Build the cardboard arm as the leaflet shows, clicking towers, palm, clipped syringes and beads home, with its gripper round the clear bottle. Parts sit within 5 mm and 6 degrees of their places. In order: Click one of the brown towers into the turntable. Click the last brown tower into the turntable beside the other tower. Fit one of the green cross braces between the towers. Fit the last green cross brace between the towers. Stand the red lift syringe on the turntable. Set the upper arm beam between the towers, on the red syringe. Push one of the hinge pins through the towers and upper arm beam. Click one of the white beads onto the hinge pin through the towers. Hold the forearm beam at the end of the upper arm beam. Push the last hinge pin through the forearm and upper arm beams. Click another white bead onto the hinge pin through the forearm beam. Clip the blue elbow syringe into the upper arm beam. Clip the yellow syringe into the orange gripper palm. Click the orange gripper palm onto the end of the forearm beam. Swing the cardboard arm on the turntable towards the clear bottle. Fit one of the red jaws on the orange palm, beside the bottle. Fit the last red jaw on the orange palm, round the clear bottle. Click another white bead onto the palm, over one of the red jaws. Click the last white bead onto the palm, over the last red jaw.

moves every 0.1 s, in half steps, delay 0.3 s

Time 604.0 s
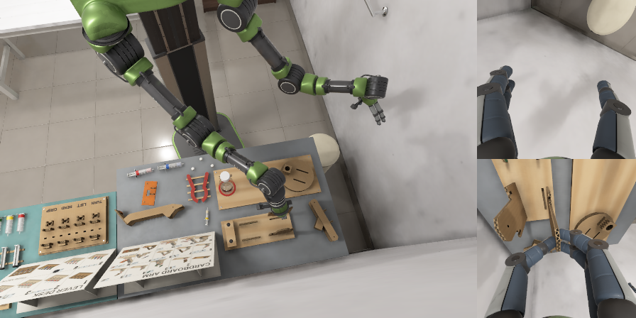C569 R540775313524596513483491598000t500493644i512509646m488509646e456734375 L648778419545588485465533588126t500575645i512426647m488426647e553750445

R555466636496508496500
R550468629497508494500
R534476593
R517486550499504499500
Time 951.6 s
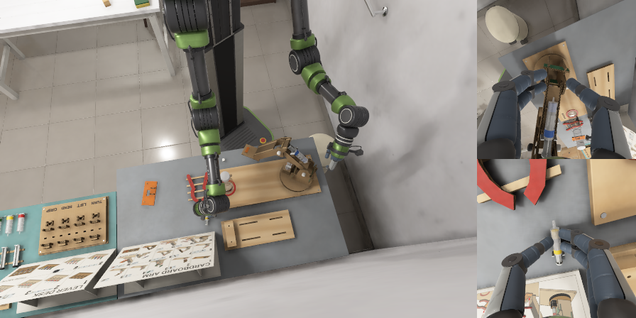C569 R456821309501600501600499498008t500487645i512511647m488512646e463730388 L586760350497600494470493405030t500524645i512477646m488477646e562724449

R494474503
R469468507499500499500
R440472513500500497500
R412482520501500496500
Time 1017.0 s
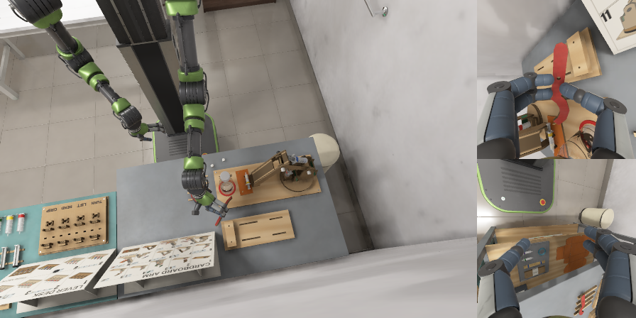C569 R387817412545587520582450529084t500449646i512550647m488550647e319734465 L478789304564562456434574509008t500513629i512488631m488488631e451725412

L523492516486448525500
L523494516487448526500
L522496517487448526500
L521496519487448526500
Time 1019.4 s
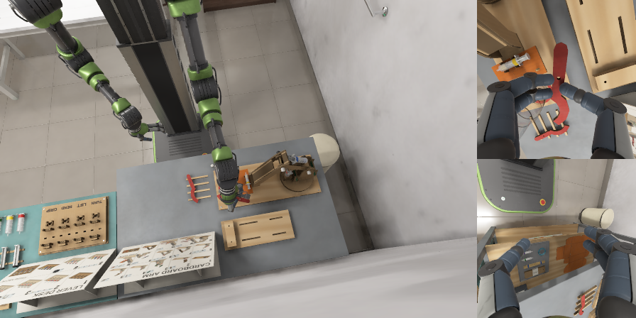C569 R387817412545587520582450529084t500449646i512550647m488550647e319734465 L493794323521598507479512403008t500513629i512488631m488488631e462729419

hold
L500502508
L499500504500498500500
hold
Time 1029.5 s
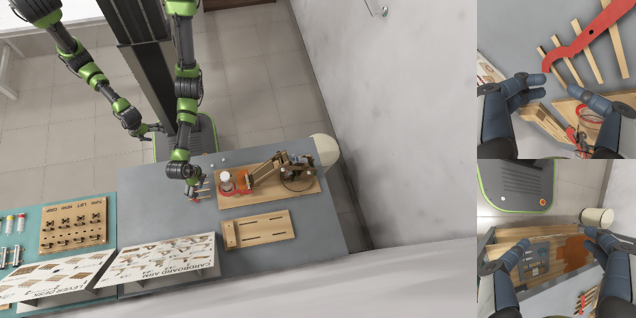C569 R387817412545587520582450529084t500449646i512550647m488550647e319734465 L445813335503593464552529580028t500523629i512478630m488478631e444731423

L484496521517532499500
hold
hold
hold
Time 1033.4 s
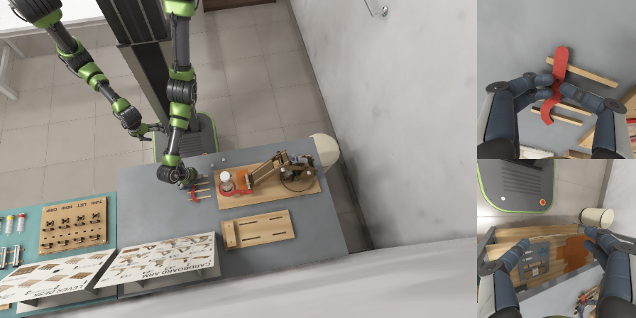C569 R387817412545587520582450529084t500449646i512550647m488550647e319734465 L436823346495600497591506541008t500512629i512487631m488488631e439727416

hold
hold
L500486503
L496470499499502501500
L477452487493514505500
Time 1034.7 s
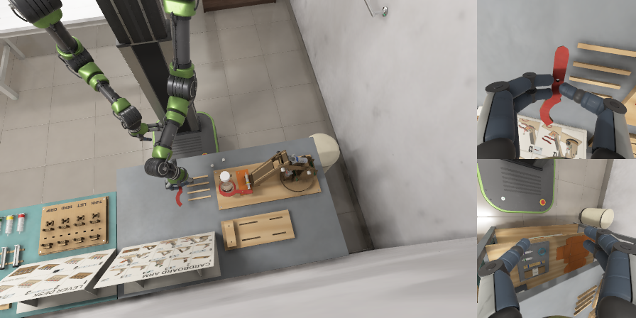C569 R387817412545587520582450529084t500449646i512550647m488550647e319734465 L421806338484598487598518512008t500512629i512487630m488488630e437731424

L426428457478544515500
L426428457478544515500
L426428457478544515500
L427428455478544512500
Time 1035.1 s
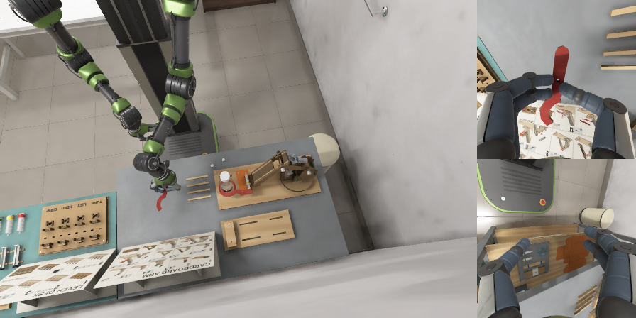C569 R387817412545587520582450529084t500449646i512550647m488550647e319734465 L408794330472594481595525484008t500512629i512487630m488488630e436731424

L430432458478542512500
L452452473485530511500
L475474486492516506500
hold
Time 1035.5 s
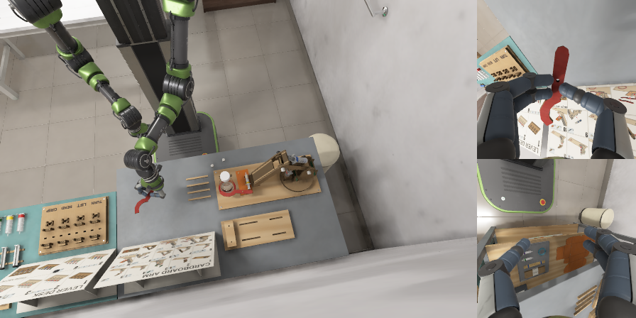C569 R387817412545587520582450529084t500449646i512550647m488550647e319734465 L395782322459589479585529457008t500512629i512487630m488488630e434729422

hold
hold
hold
hold
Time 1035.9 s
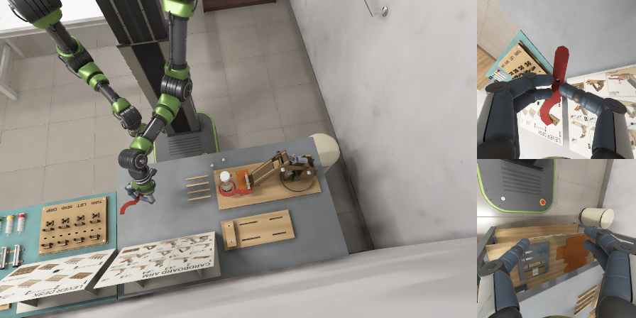C569 R387817412545587520582450529084t500449646i512550647m488550647e319734465 L390777319454586479580529447008t500512629i512487630m488488630e433729420

L502498504
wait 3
B501501501
B504508508
B510520521
L508500500 B516532535
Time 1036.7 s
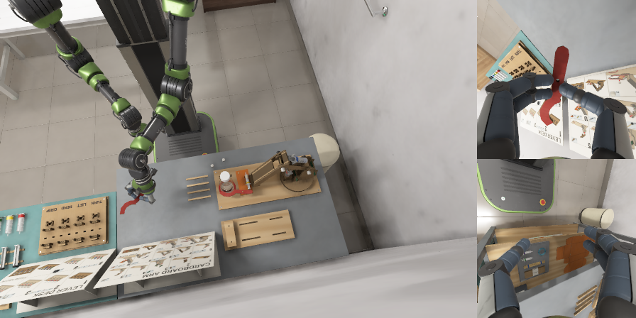C569 R387817412545587520582450529084t500449646i512550647m488550647e319734465 L390777319454586479580529447008t500512629i512487630m488488630e433729421

B521542546
B524549552
B524551554
B522547551
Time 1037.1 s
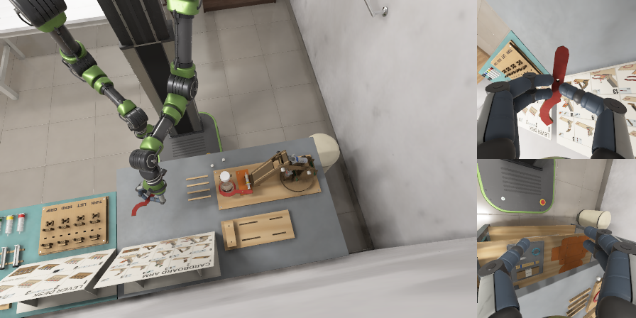C569 R397817409545586523580450534084t500449646i512550647m488550647e328734458 L406777317456587476583528452008t500512629i512487630m488488630e445729421

B519538543
L488494508 B514527530
B507514516
hold
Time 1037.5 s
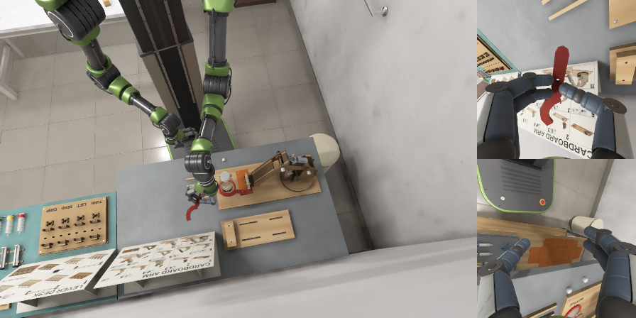C569 R437817404539587531573451547084t500449646i512550647m488550647e359734440 L462778315460586469590530467008t500512629i512487630m488488630e481729425

hold
hold
hold
hold
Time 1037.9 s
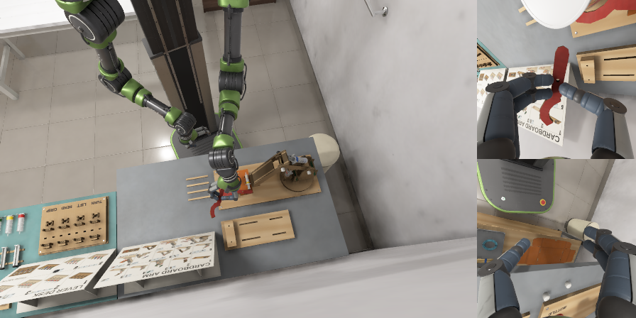C569 R444817405538587532571451550084t500449646i512550647m488550647e364734438 L473777317462586467591529471008t500512629i512487630m488488630e486729426

hold
hold
hold
hold
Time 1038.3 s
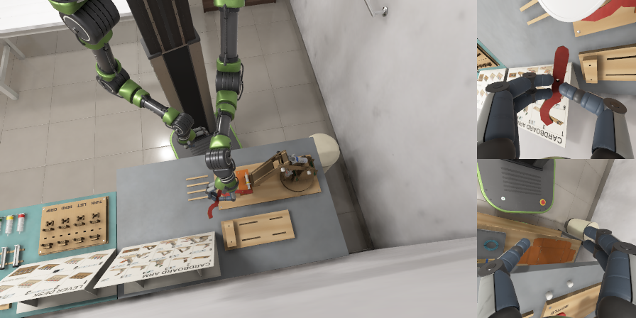C569 R444817405538587532571450550084t500449646i512550647m488550647e364734437 L473777317462586467591529471008t500512629i512487630m488488630e486729426

hold
hold
hold
L497500506500502500500
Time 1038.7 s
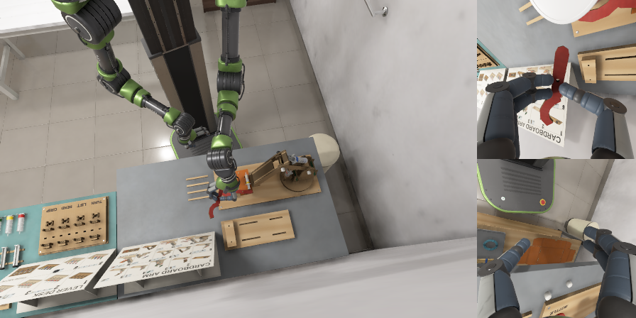C569 R444817405538587532571450550084t500449646i512550647m488550647e364734437 L472777317462586467591529471008t500512629i512487630m488488630e486729426

L470502527503514497500
L440504554505528494500
L420506573507538493500
L415508585507542493500
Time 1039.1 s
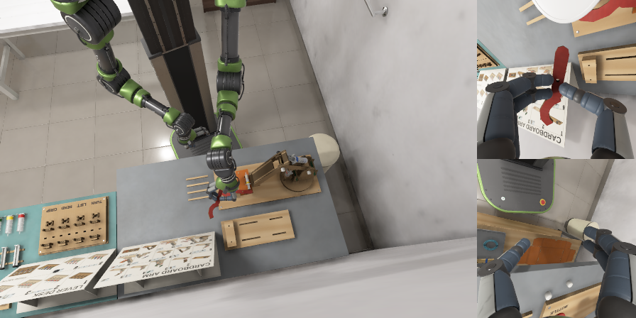C569 R444817405538587532571450550084t500449646i512550647m488550647e364734437 L472777317462586467591529471008t500512629i512487630m488488630e486729426

L424512593507544493500
L437516599508546491500
L457520607508546488500
L476524610508546488500
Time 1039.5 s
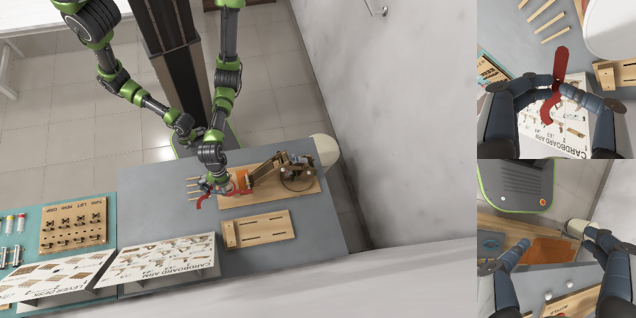C569 R444817405538587532571450550084t500449646i512550647m488550647e364734437 L459779329460589479584527453008t500512629i512487630m488488630e483732435

L502528610508546485500
L526530608508544483500
L553530599509540478500
L572528587507536477500
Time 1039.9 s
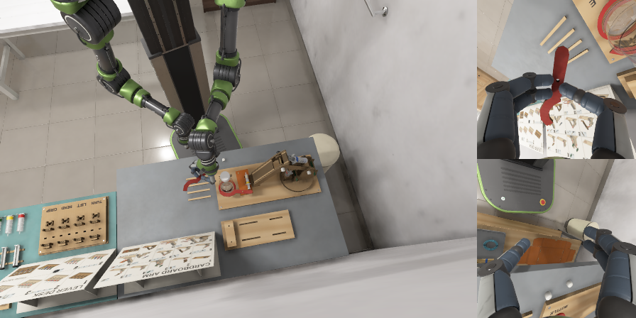C569 R444817405538587532571450550084t500449646i512550647m488550647e364734437 L452783347463593494570524433008t500512629i512487630m488488630e484736447

L588524569504534474500
L599522552503530473500
L606522529501528472500t500495497i500503500m500504499
L609524505499524472500
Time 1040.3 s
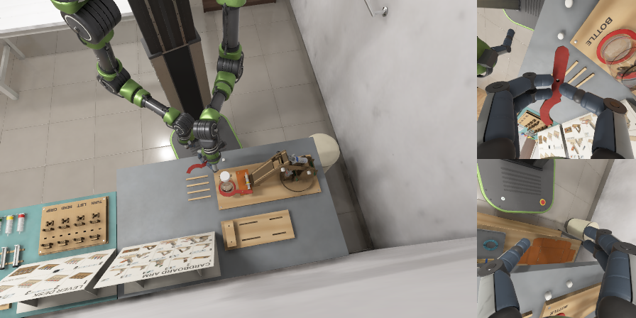C569 R444817405538587532571450550084t500449646i512550647m488550647e364734437 L461788364475597506555519419008t500512629i512487630m488488630e488739459

L604528475496522475500
L590532449495518479500
L567536429494516483500
L545538424494514489500
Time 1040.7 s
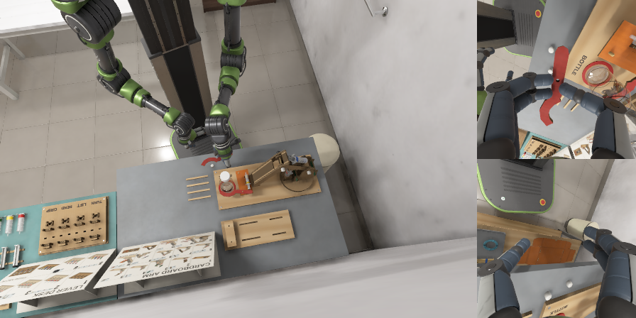C569 R444817405538587532571450550084t500449646i512550647m488550647e364734437 L479792368491599509544512411007t500512628i512487631m488487631e489739463

L521528444
L508514470
hold
hold
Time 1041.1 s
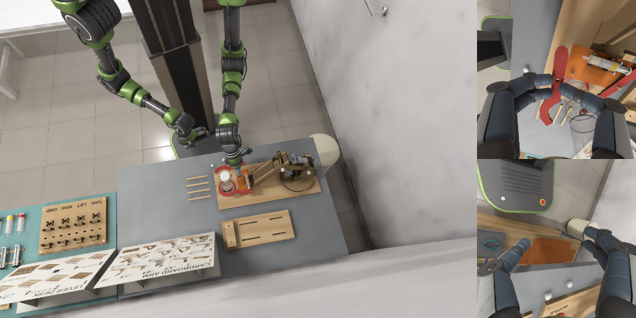C569 R444817405538587532571450550084t500449646i512550647m488550647e364734437 L491798356501600507536506407007t500512628i512487631m488487631e489738454

hold
hold
hold
Lt500496498i500504497m500505497
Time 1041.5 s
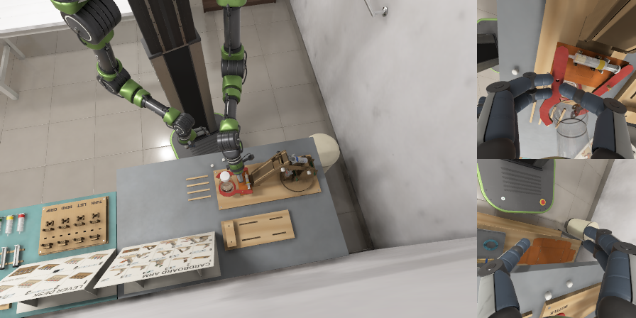C569 R444817405538587532571450550084t500449646i512550647m488550647e364734437 L492800354502600506535505407007t500512628i512487631m488487631e489738453

hold
L499498501
hold
L499498501
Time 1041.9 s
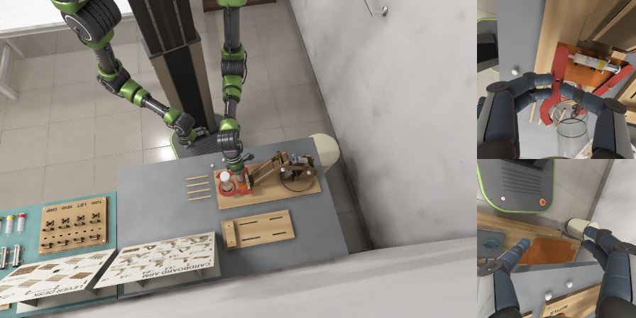C569 R444817405538587532571450550084t500449646i512550647m488550647e364734437 L492800354502600506535505407007t500512628i512487631m488488631e489738453

hold
hold
L499506501497498497500
L499510501496498496500
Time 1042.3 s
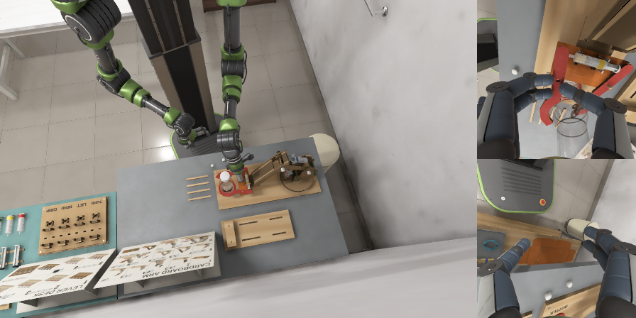C569 R444817405538587532571450550084t500449646i512550647m488550647e364734437 L491799354502600506535505407007t500512629i512488631m488488631e489738453

L497510503
hold
L500502503
hold
hold
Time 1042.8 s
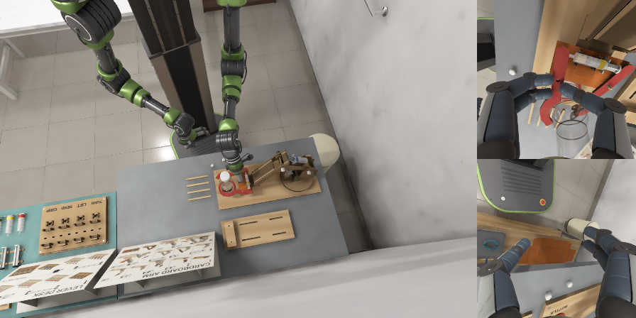C569 R444817405538587532571450550084t500449646i512550647m488550647e364734437 L491801354503600504536503407007t500512629i512488631m488488631e489738454

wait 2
L503502503
L504506504
L504510504
L503510503
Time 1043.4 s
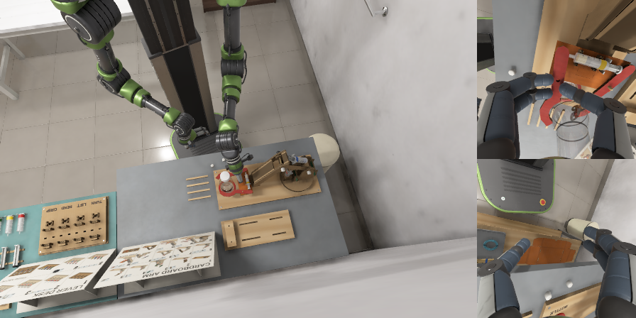C569 R444817405538587532571450550084t500449646i512550647m488550647e364734437 L491801354503600504536503407007t500512629i512488631m488488631e489738454

L500506503
hold
hold
hold
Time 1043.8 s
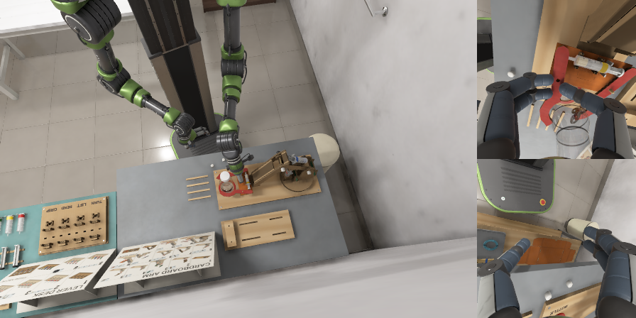C569 R444817405538587532571450550084t500449646i512550647m488550647e364734437 L492803354503600504536503407007t500512629i512488631m488488631e489738454

hold
hold
hold
L500500503
L500502503
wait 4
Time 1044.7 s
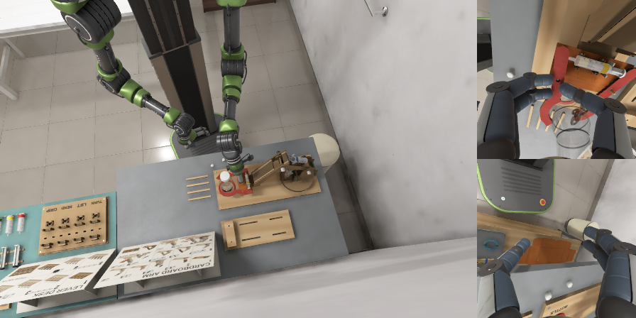C569 R444817405538587532571450550084t500449646i512550647m488550647e364734437 L492803354503600504536503407007t500512629i512488631m488488631e489738454

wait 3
L500504500500496500500
L500510500500494500500
L501514501500494500500
L500514503499494499500
hold
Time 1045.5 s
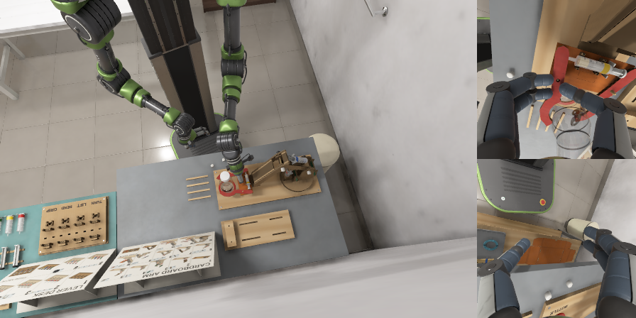C569 R444817405538587532571450550084t500449646i512550647m488550647e364734437 L492804354503600504537503407007t500512629i512488631m488488631e489738453

L500504503
L500502503500498500500
hold
hold
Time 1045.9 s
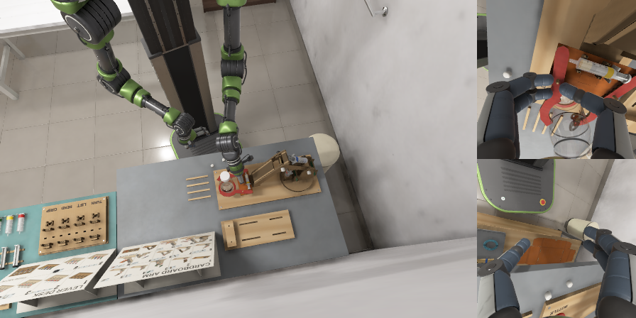C569 R444817405538587532571450550084t500449646i512550647m488550647e364734437 L492806354504600504540502408007t500512629i512488631m488488631e489738453

hold
hold
R510498495502524504500t500508500i500492500m500491500 Lt500498499i500502499m500502499
R518498489506546508500t500512500i500488500m500488500 Lt500501500i500501500m500501500
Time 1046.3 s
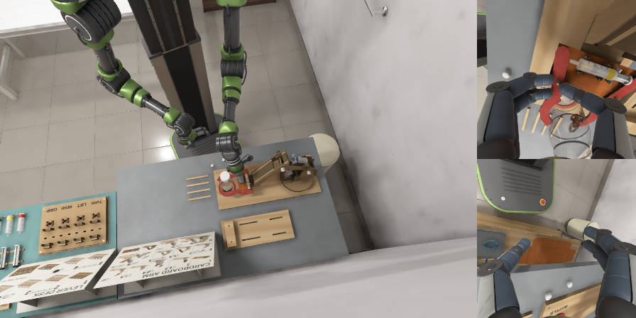C569 R444817405538587532571450550084t500449646i512550647m488550647e364734437 L492807354504600504541502409007t500512629i512488631m488488631e489738453

R525498485508562512500t500512500i500488500m500488500 Lt500502500i500498500m500498500
R526498483509568514500t500512500i500488500m500488500 Lt500503500i500497500m500497500
R527498482509570514500t500512500i500488500m500488500 Lt500506500i500493500m500493500
R527498482508570512500t500512500i500488500m500488500 L499494501t500509500i500491500m500491500
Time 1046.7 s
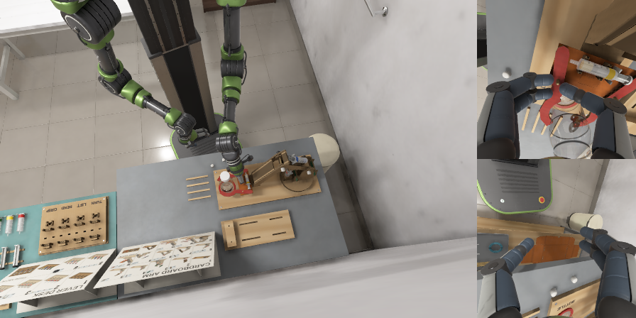C569 R446817403541587526581452533064t500459646i512540647m488540647e367735436 L492807354504600504541502409008t500513629i512488631m488488631e489738453

R527496482508570512500t500512500i500488500m500488500 L499478501i500493500
R525496482509570514500t500503499i500498499m500498499 L499458501500498500500t500504501
R526496480509570514500t500507498i500494499m500494499 L504442501496488507500
R526494480509570514500t500501500i500499500m500499500 L510434504489474515500
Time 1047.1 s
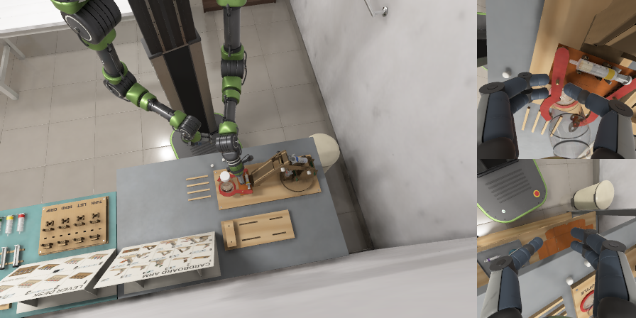C569 R451817399542590513591458494036t500474646i512526647m488526647e372737433 L492805354504600504541502409025t500521629i512479631m488480631e489738453

R530494479509570514500t500506499i500495500m500495500 L517432505485458522500
R530494479510570512500t500509498i500493499m500493499 L521432503480448528500
R531492477510570512500t500501500i500499500m500499500 L524432500477442531500
R530492476510570512500t500497502i500500501 L523434499476440532500
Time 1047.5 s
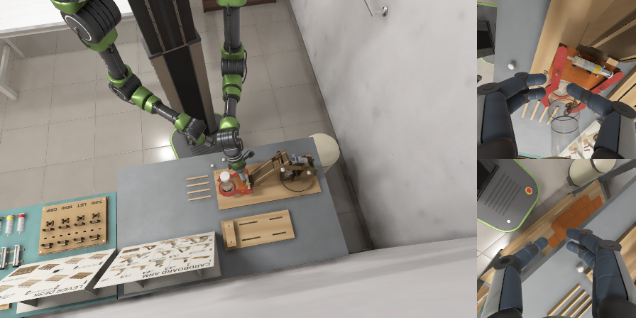C569 R455816396539592502585465460029t500478645i512523646m488523646e376738431 L493797354498600500549501413028t500523630i512478631m488478631e489738455

R531490474512570514500t500495502i500502501 L522436493478440534500
R531488474512570514500 L521438489478440534500
R533488473513570515500 L522440485478442534500
R533488473513570515500 L523440480476442535500
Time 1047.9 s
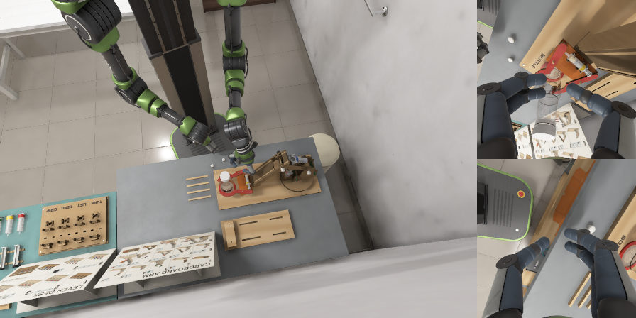C569 R461815391529595493559476423025t500479646i512521647m488521646e384739426 L497784353481596481578503437028t500523630i512478631m488478631e490739460

R536488473513570515500 L523442478476442535500
R533488473513570515500 L523442475475442537500
R534486471513568515500 L521446471476444538500
R533486473516568515500 L523448469476444538500
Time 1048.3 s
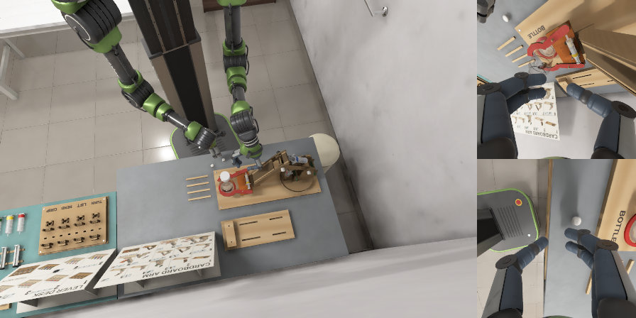C569 R466813386517598491525487404026t500478646i512521647m488521646e391739422 L500774349472587460593514466028t500523630i512478631m488478631e491739462

R533486473516568515500 L525450466476444538500
R529486475516566512500 L527452465478444539500
R518490484512546508500 L526456462476446541500
R510494492 L526458462476446541500
